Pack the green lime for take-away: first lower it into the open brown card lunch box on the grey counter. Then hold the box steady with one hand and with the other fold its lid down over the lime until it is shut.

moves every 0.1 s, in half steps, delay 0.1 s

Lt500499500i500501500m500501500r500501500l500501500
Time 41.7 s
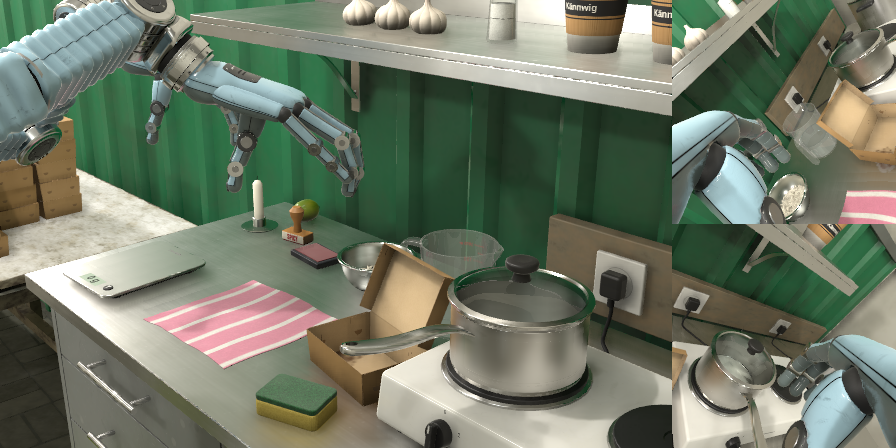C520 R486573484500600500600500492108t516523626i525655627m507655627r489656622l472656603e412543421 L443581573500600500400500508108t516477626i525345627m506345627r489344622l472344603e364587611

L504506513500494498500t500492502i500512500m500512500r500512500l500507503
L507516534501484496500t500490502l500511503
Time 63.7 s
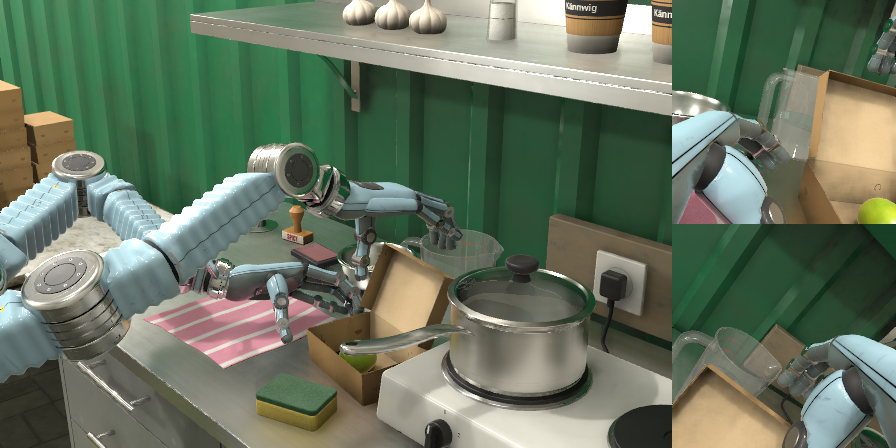C520 R521614527513599508586485549108t516523626i525655627m507655627r489656622l472656603e428599460 L492648547549557434416511447108t517477626i525345627m507345627r489344623l473346605e386611608

R498498498
Li500499500
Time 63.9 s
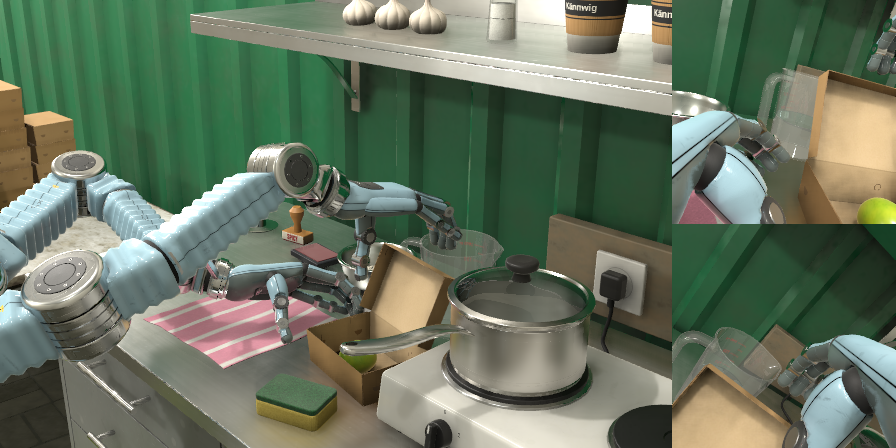C520 R520613527513599508586485549108t516523626i525655627m507655627r489656622l472656603e428599459 L492648547549557434416511447108t517477626i525345627m507345627r489344623l473346605e386611608

Lt500504499i500495497m500497499r500499499
L500500500t500509497i500490494m500492496r500495497l499496496
Lt500511495i500487492m500488493r500490494l500493494
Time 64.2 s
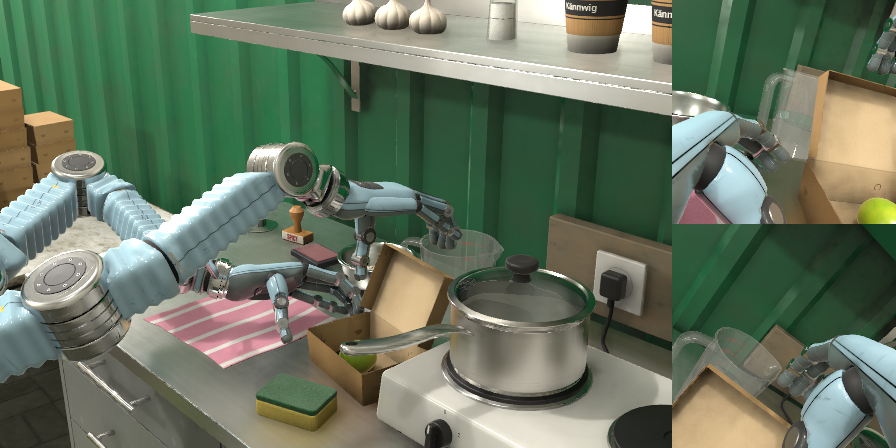C520 R520614527513599508586485549108t516523626i525655627m507655627r489656622l472656603e428599459 L492648547549557434416511447108t516479626i525342626m507343627r489344622l473346605e386611608

Lt500509494i500490493m500488492r500487492l499489489
Lt500505496i500494496r500490493l500491491
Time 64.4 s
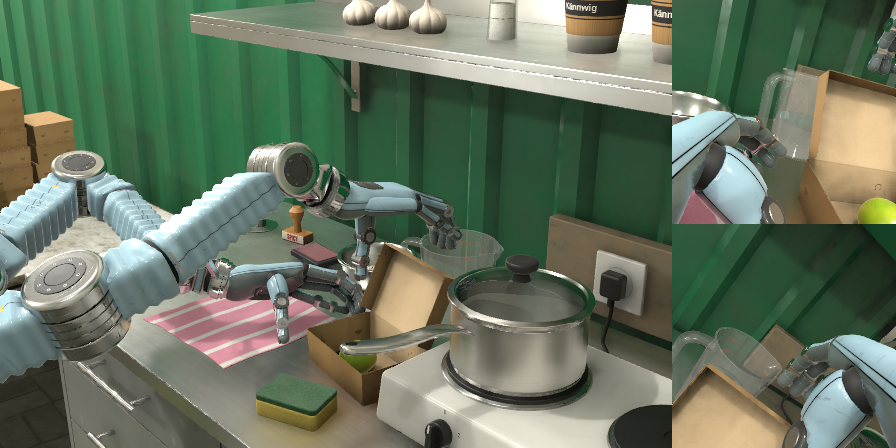C520 R520614527513599508586485549108t516523626i525655627m507655627r489656622l472656603e428599459 L492649547549557434416511447108t516487623i525333621m507335622r489337618l473343602e386611608

Lt500503497r500494496l500494493
Ll499496495
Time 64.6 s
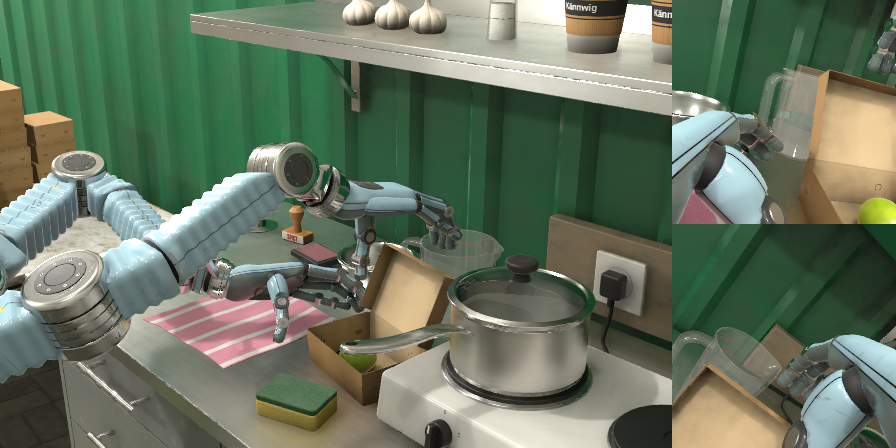C520 R520614527513599508586485549108t516523626i525655627m507655627r489656622l472656603e428599459 L492649547549557434416511447108t516490620i525331618m507331619r489331615l472337596e386611608

hold
R498508500 L504500493t500499501i500501500r500504503l499499499
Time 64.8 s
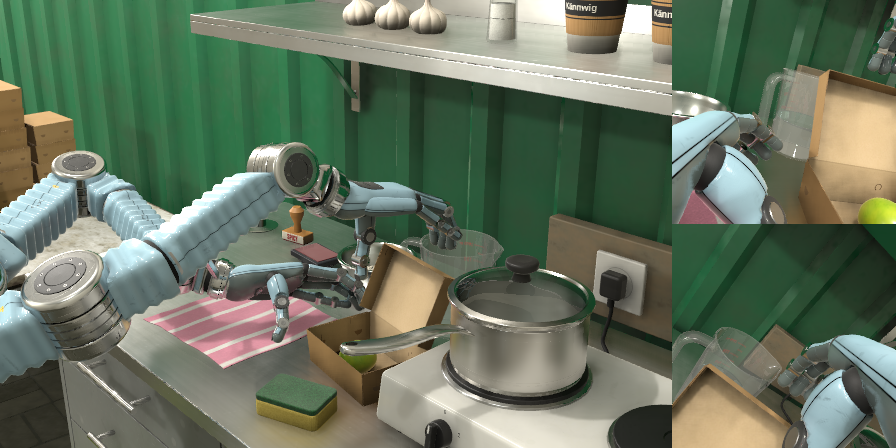C520 R520614527513599508586485549108t516523626i525655627m507655627r489656622l472656603e428599459 L492649547549557434416511447108t516491619i525330618m507330618r489329613l473337595e386611608

R498528500 L510506480t500497501i500502501m500501500e524510493
R500542498 L514510470t500499500i500501500e535520489
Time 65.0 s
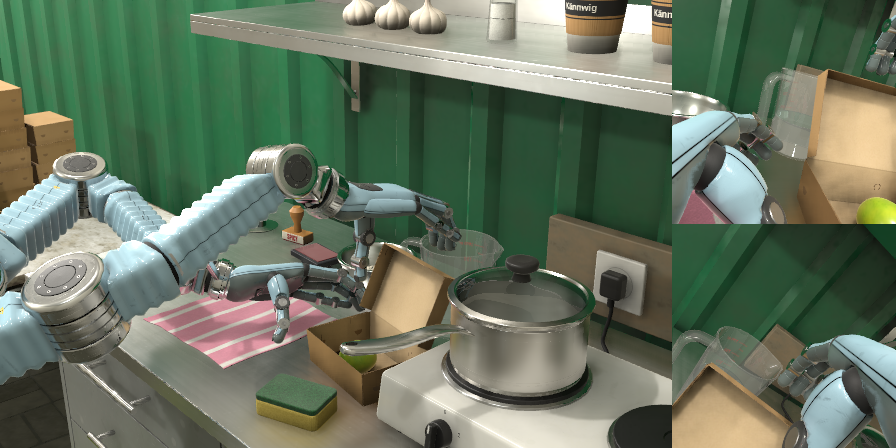C520 R520616527514599508586484549108t516523626i525655627m507655627r489656622l472656603e429601457 L493649545549557434416511447108t516490620i525331618m507330618r489332615l472337595e388612607

R498544498 L516508469t500498501i500503502m500502502
R493534496 L513504474t499500500i500499500m500499500
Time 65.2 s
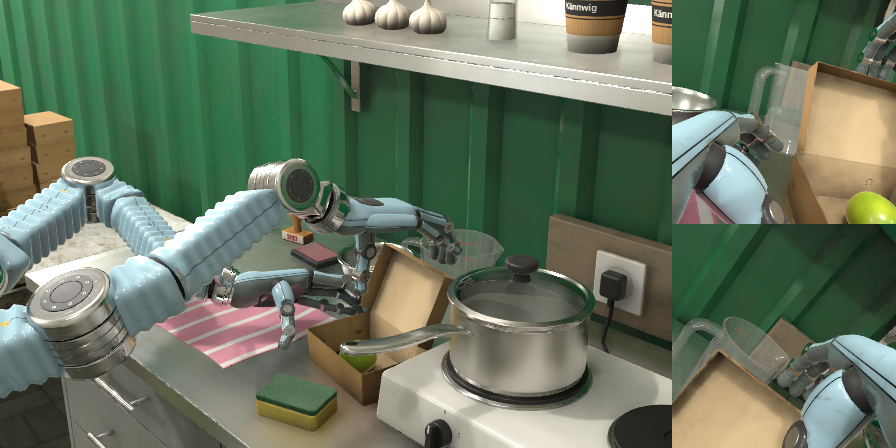C520 R521621527513599508586485549108t516523626i525655627m507655627r489656622l472656603e430604454 L495650542549557434416510447108t516488620i525332619m507331618r489333616l472337596e392615606

R491530496 L511500476t500498501i500501501m499500500
R495524495 L510498482t500494504i500509506m500510506r500511506l500508508
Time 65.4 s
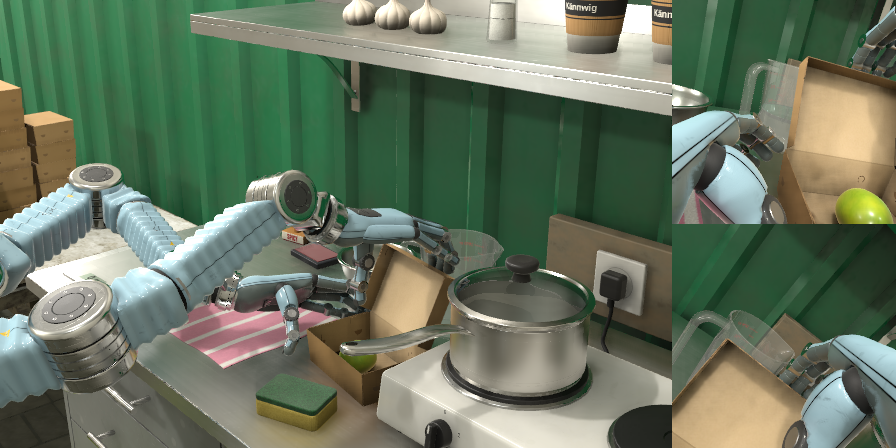C520 R520624526514599508586484549108t516523626i525655627m507655627r489656622l472656603e431605453 L496650540549557434416511447108t516488620i525332619m507331619r489333616l472337596e393616606

L505498493t500489506i500512508m500512508r500512506
L504500501t500489505i500512507m500512507r500511505l500504504
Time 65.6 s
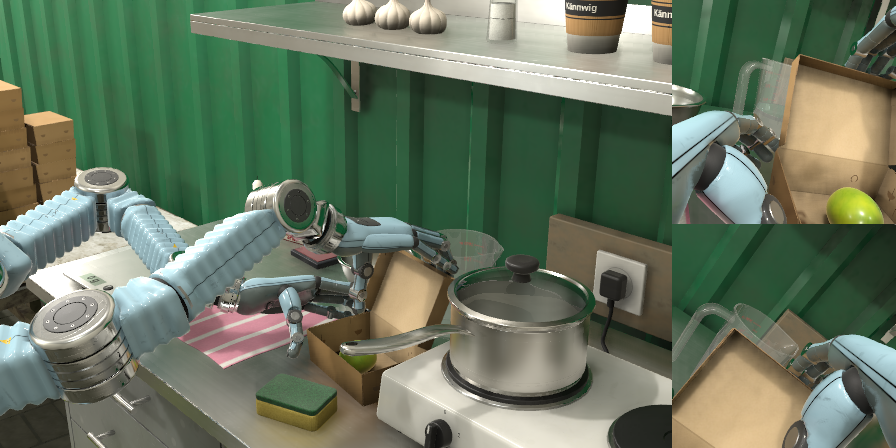C520 R519626526513599508586484549108t516523626i525655627m507655627r489656622l472656603e431607450 L497650538549557434416511447108t516482624i525339624m506339624r489341621l472344603e396618605

L504500503t500495503i500499500m500499500r500501501
L504500503t500501499i500499499m500497498r500499500l500499499
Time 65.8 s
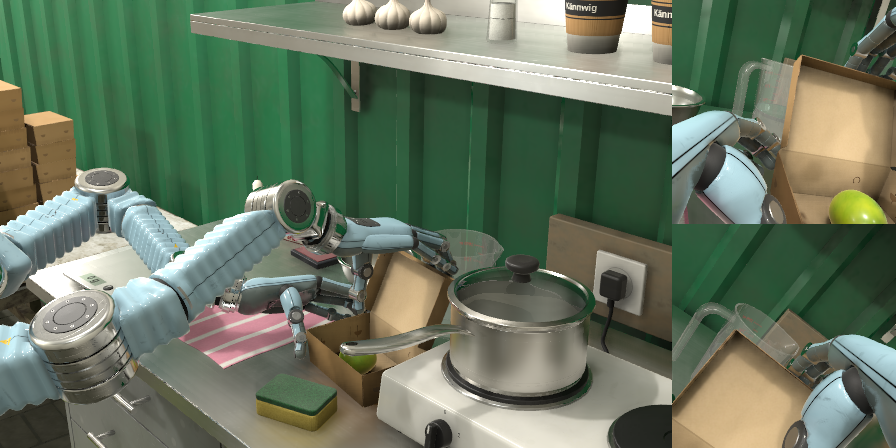C520 R519626526513599508586484549108t516523626i525655627m507655627r489656622l472656603e431607451 L498650538549557434416511447108t516478626i525342626m506343626r489345622l473345604e396618605

L504500503t500502499i500500499m500497498
Lt500501499
